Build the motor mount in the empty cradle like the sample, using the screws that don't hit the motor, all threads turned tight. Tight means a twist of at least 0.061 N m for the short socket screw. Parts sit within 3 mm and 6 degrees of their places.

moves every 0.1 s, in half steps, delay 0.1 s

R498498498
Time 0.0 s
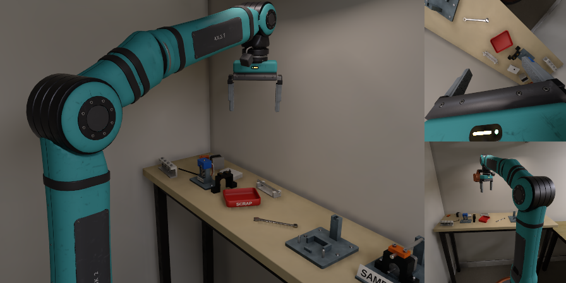C518 R528564513500600500401500512110

E497510
E489534
E479562
E473580
E474576
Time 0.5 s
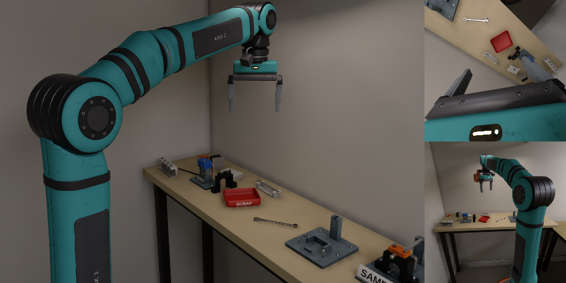C518 R528564513500600500401500512110

E483552
hold
hold
hold
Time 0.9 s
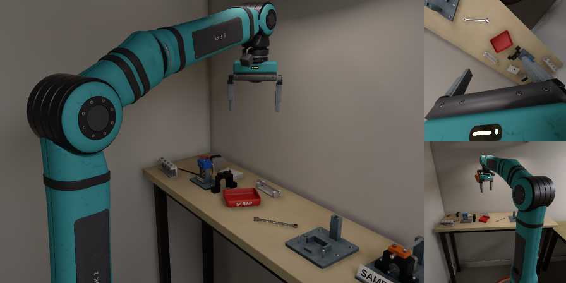C518 R528564513500600500401500512110

hold
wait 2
R493502507504510500500
R490510519508520501500
R483522537514538502500
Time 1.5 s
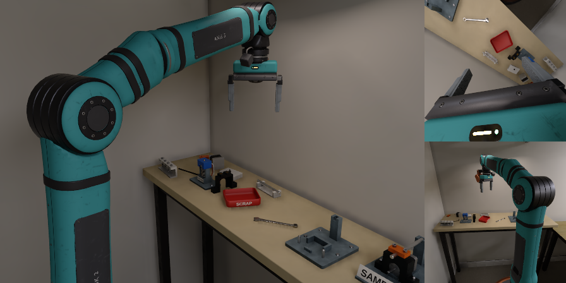C518 R528564513500600500401500513110

R480534550519552503460
R477542561523566501460
R475544567523570501460
R475544569522574500479
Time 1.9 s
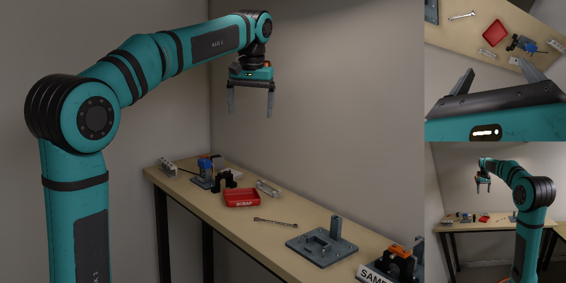C518 R525570522500599511410496544076

R475546571521574500500
R476548570517574500500
R474548571515574502500
R474548569512576505500
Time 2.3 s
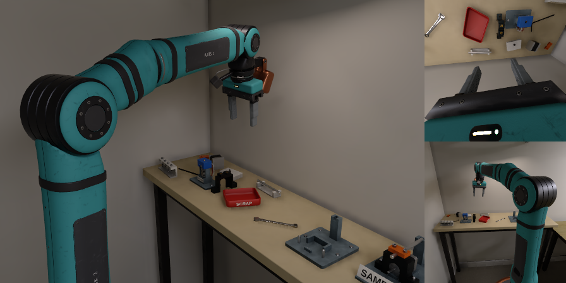C518 R521579534507598520436489576065

R473548570511576508500
R472550567511574513500
R473550567511574516500
R471548566509574518500
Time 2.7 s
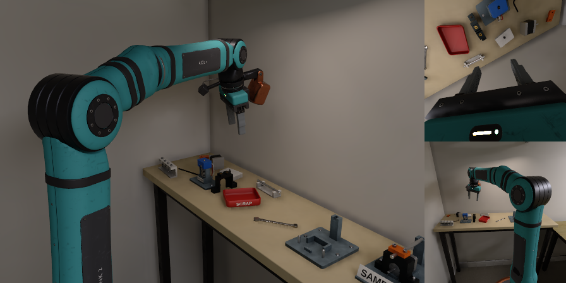C518 R516587546511597522475481595065

R472548568509574516500
R472548568509574517500
R472548565506574514500
R473548563502576514500
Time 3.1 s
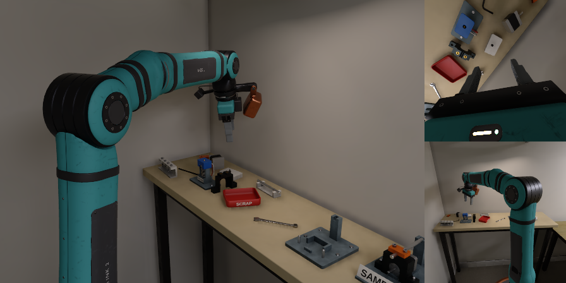C518 R513595556511597522514477596065

R473548563497576513500
R473550562492574514500
R473548560490574515500
R470548559485572517500
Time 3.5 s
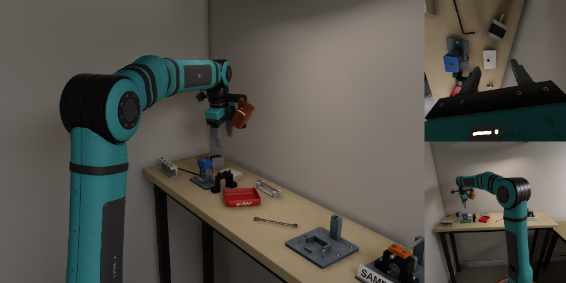C518 R508603567512598516555480581065

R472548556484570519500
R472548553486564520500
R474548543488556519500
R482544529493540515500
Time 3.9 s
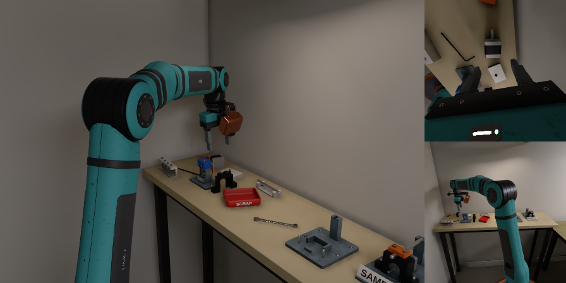C518 R504612577506600504585493553065

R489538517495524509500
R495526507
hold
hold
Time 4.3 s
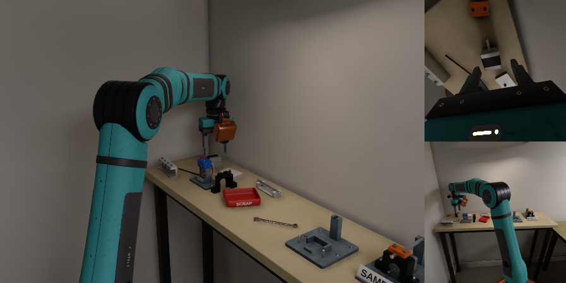C518 R502619581500600499593500536065

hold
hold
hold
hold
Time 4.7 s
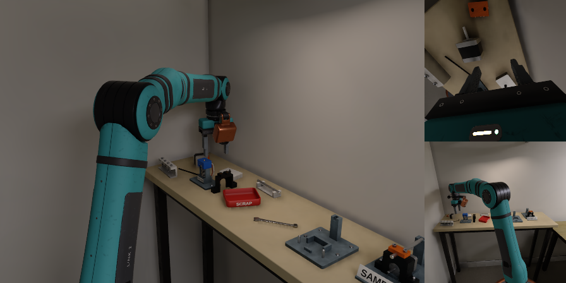C518 R501620581500600500593500536065

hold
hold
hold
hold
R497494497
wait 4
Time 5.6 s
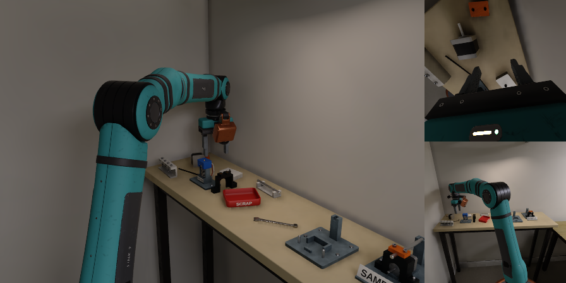C518 R501619581500600500593500536065

R488490504
R473484509500504500500
R450478519500506500500
R432480527500508500500
R427486531503508499500
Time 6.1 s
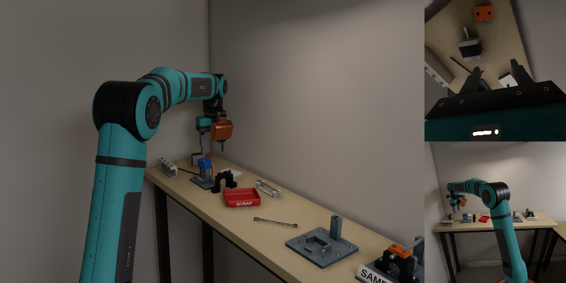C518 R498618582500600499594500535065

R435496528503508499500
R456510517
R476518509
R491516501
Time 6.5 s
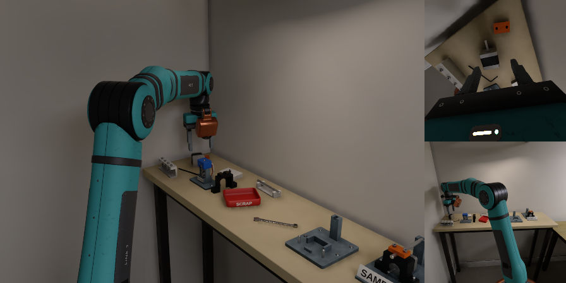C518 R487617588501600500595499530065

hold
R499500497
hold
hold
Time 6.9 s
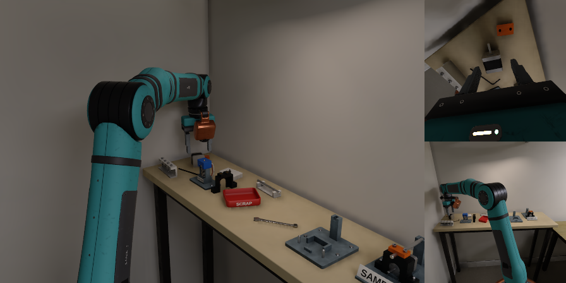C518 R486619588500600500595500530065

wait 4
R496508499500502500500
R492520498
R490528497
R492530498500502500500
R495528496
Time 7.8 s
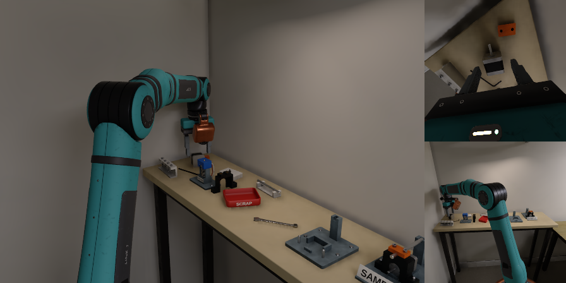C518 R485622588500600500596500529065

R496524499
R499516498
R499506498
hold
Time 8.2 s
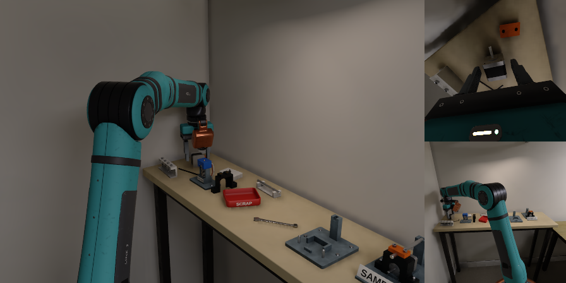C518 R485627588500600500596500529065

hold
R499496498500500500460
R498498499500500500460
R498498499500500500460
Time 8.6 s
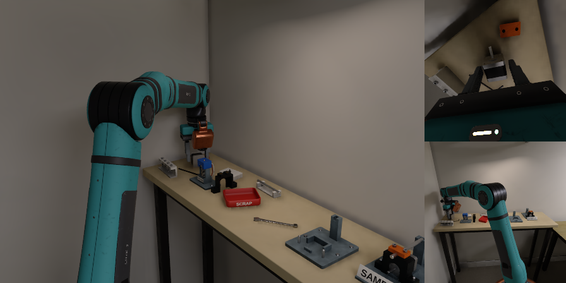C518 R485627588500600500596500529042

R500498500500500500460
R501498498500500500490
R501498498500500500490
R499498498500500500490
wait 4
R502480494501498498500
R507462485503494497500
R521446465508484488500
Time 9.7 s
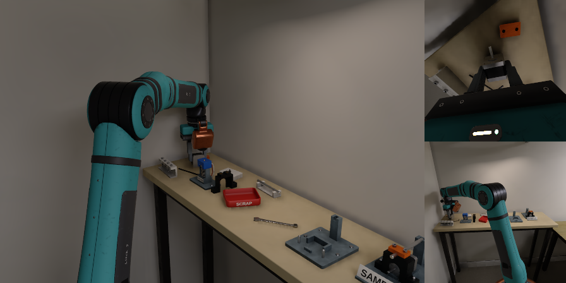C518 R485627588500600500596500529042

R536440440515474479500
R551438416525464470500
R559438401530460467500
R562440394532456466500
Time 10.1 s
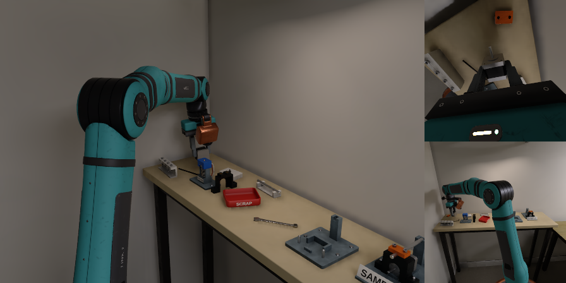C518 R491617578511599510589486543042

R563444391533456467500
R564450389529456471500
R563454386524456473500
R562460384515456474500
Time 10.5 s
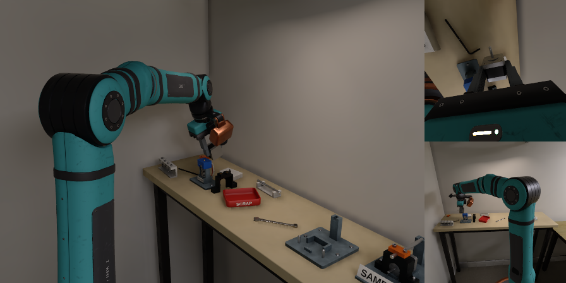C518 R501609562522593530574464557042

R562466381508456475500
R562472377502458476500
R563478376495458475500
R562484374488460474500
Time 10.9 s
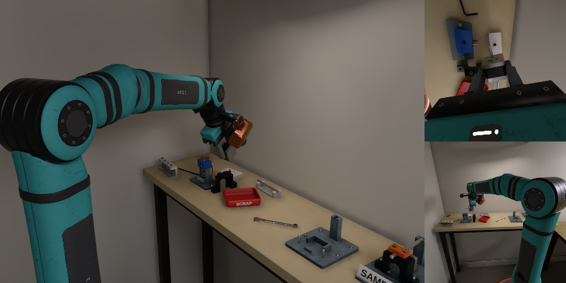C518 R513604540525587543548450572042

R563490373482460471500
R563494372480462470500
R565496371479462469500
R564500372480464475500
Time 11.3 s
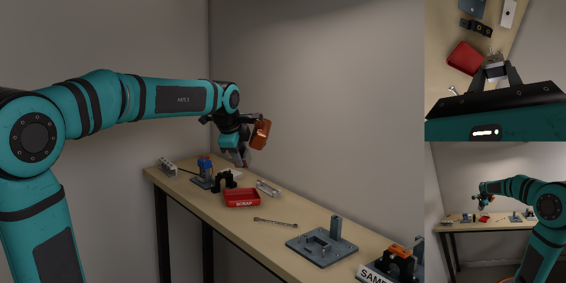C518 R522602522528586542525451584042

R563502372479462478500
R562508373478462485500
R560512372477462489500
R559518372476460498500
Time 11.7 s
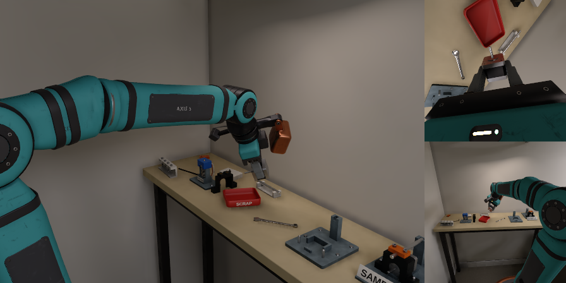C518 R533603501531587539499460591042

R557522372474460504500
R555526372470458512500
R554530372464456518500
R554534369458454521500
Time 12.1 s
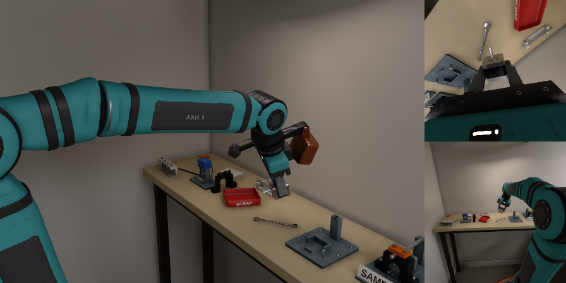C518 R543607480522592532478473594042

R554536370456452520500
R550538380457456518500
R547538398461460514500
R536536431470472510500
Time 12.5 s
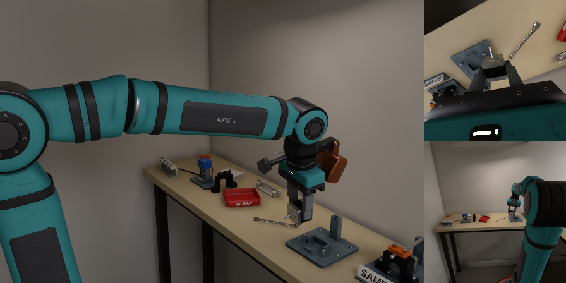C518 R551613458505599514455490589042

R525532461481482505500
R512520484
hold
hold
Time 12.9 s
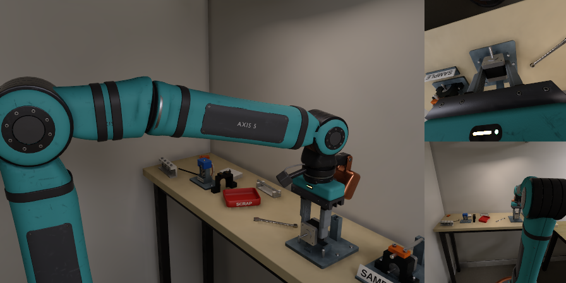C518 R557620450500600500443500582042

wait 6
R498498499
R498502499
R498506499
R500508500
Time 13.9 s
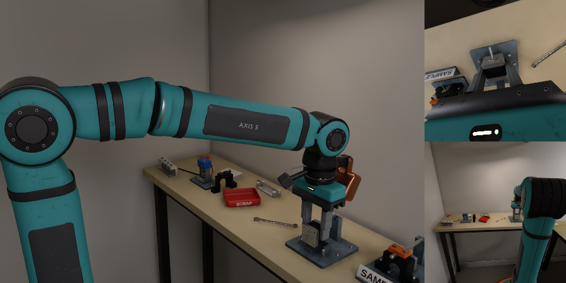C518 R557621450500600500443500582042

R500508500
R502508501
R502506501
R500506500
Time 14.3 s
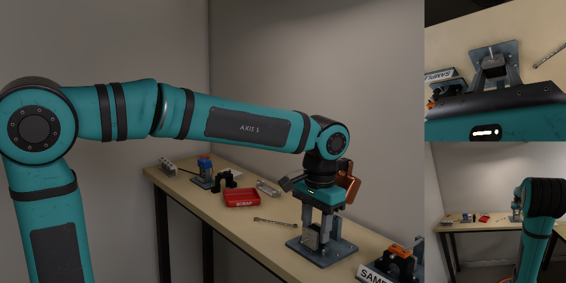C518 R557623450500600500443500582042

R498508499
R498508499
R498506499
hold
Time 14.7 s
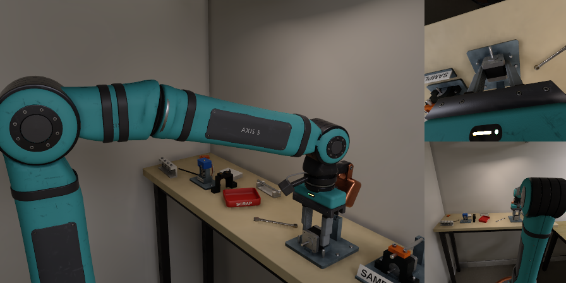C518 R558625450500600500443500582042

hold
R497500498500500500512
hold
hold
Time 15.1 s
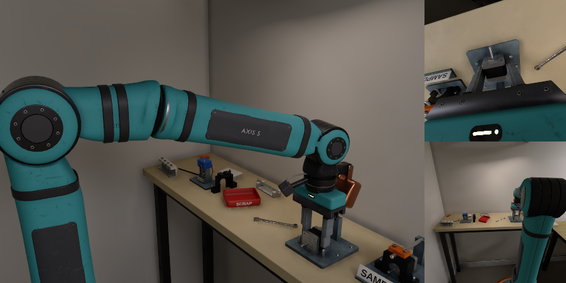C518 R558625450500600500443500582054

hold
R499494497
R499478497
R497456501501502498500
R492434512508508496500
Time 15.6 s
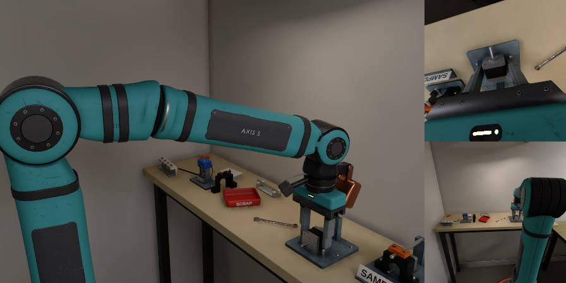C518 R558624450500600500443500582054

R485418529516516491500
R472412556527528485500
R463408581537540476522
R453406597543548469500
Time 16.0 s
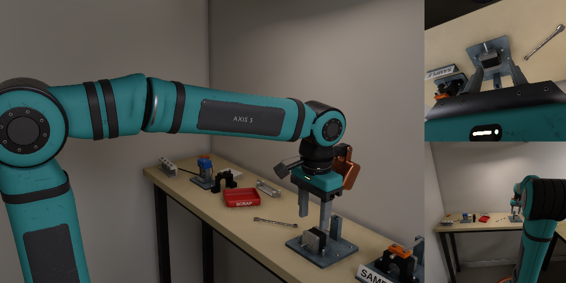C518 R556613454504600507450496586054

R449408604543552468500
R445418609541554474500
R441430615536554483500
R435446619535554495500
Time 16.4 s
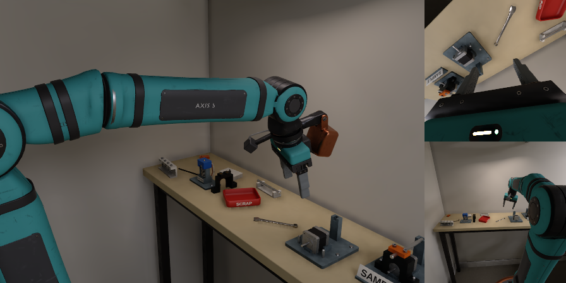C518 R547596473528592527478479595076

R429460623531554506500
R427478626532556518500
R423494627531556527500
R423512626526558531500
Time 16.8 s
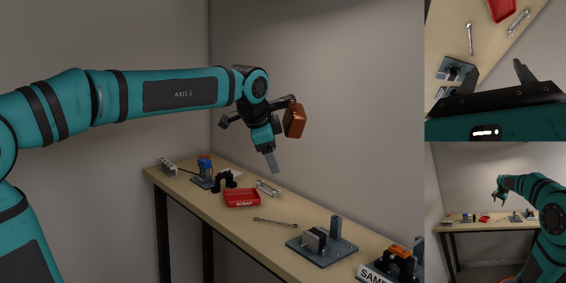C518 R536590494534588532510462592076

R424526621515560532500
R425540615503562532500
R427556610491560536500
R427570602479558541500
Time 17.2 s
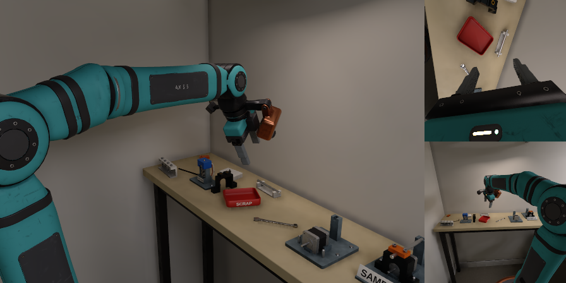C518 R525593512530591530543459581076

R428578594471556546500
R433582583468550547500
R441578569473542541500
R458566548482528530500
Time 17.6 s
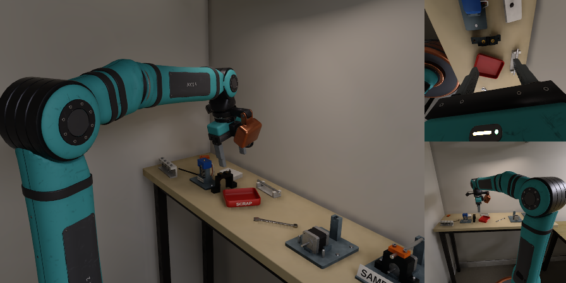C518 R513606528514599509574483565076

R474552528490516520500
R488532511
hold
hold
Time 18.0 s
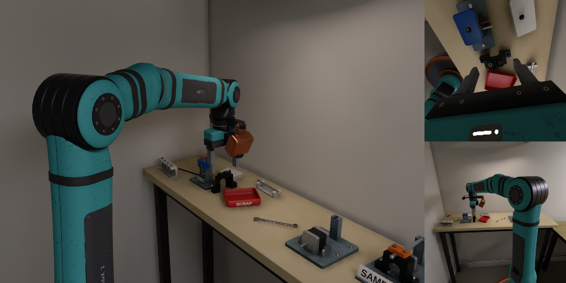C518 R507616535501600500583499555076

hold
hold
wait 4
R498510499
R498524499
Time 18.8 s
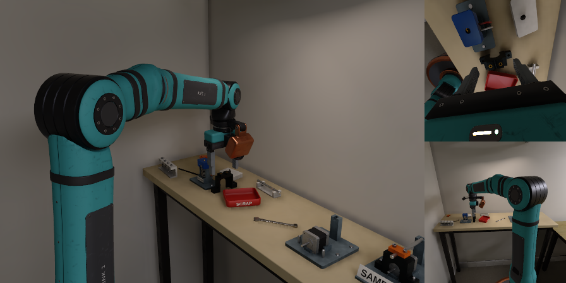C518 R507616535500600500583500555076

R500534500
R500534500
R499532497
R499526497
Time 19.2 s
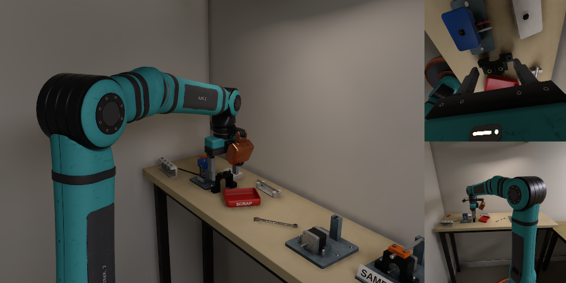C518 R508623535500600500583500555076

R499516497
R498506499
hold
hold
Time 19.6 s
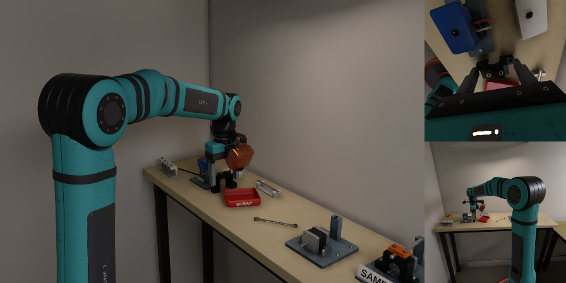C518 R508625535500600500583500555076

R498498499500500500460
R498498499500500500460
R498498499500500500460
R498498499500500500490
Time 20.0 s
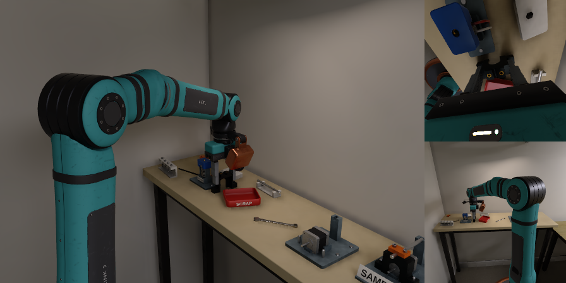C518 R508625535500600500583500555052

R499498497500500500490
R499498497500500500490
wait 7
R499478497502498497500
R502458494507496493500
R513434484522488481500
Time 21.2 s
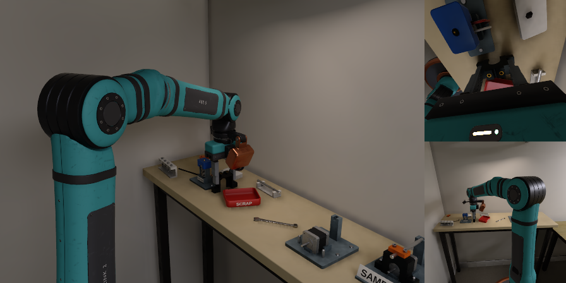C518 R508623535501600501583498556052

R525424471536480469500
R537420450545468461500
R546424432543460460500
R555438408528448466500
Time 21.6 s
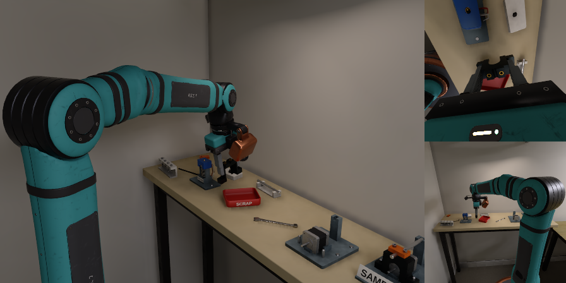C518 R513610528517596524570471565052

R561456390510442471500
R564472378492438474500
R565482370481438475500
R566490366473438474500
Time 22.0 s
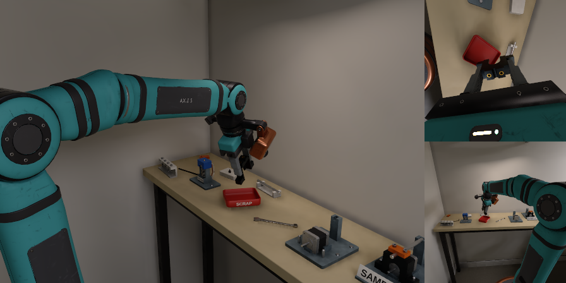C518 R524605510522592532539461584052

R568492365468440473500
R569496365466442469500
R569496366468444468500
R569498365470446469500
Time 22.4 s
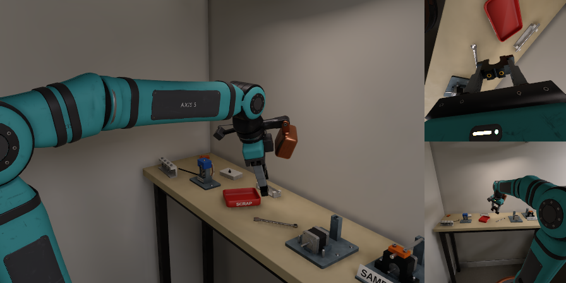C518 R534604490526593525506472596052

R570500367474446472500
R568500367476446478500
R565504371476446488500
R553508379471450507500
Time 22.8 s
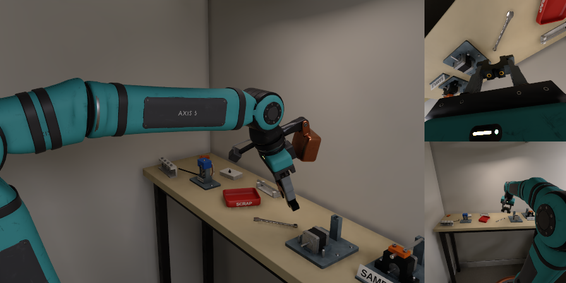C518 R547604466532592521468489594052

R543512392466454526500
R529518415463462541500
R523522435464470545500
R516526459472482537500
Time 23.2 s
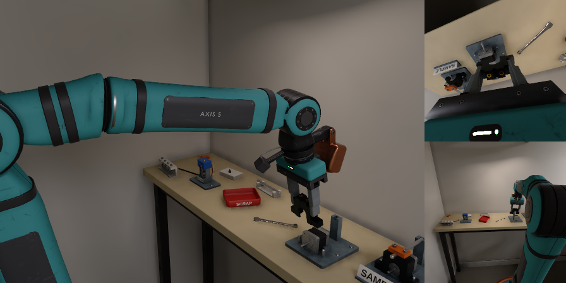C518 R553607451512599509447499585052

R512528477480490525500
R507520490490496512500
hold
R499502497
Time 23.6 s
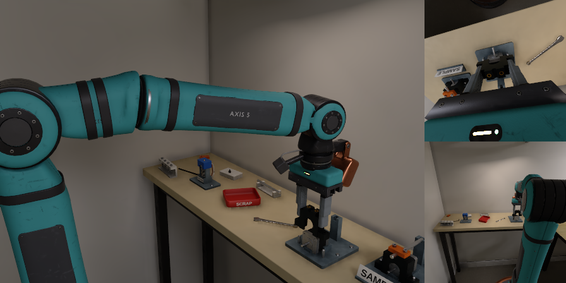C518 R554611448500600500444500583052

hold
hold
R498498499
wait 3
R498500499
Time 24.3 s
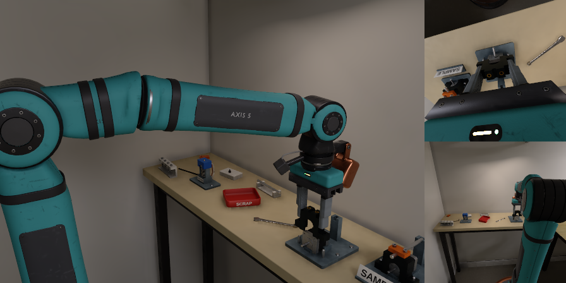C518 R555611448500600500444500583052

R498504499
R498508499
R497512498
R496512499
R497512501
